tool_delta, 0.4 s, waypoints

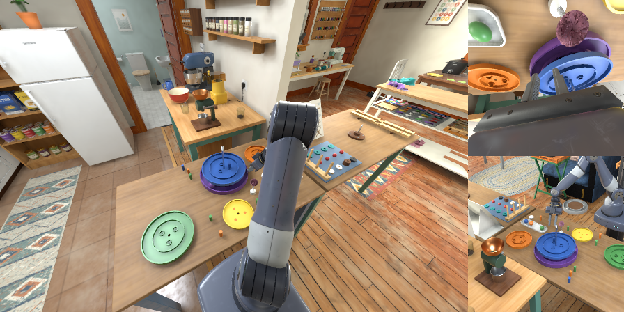R 99 628 595, -39 86 32, -65 -1 -76, 29. Base. Head -30 42. Camera 749, 0 67 74, 100 0 0

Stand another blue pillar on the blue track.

R618507487512501519500 B500500500
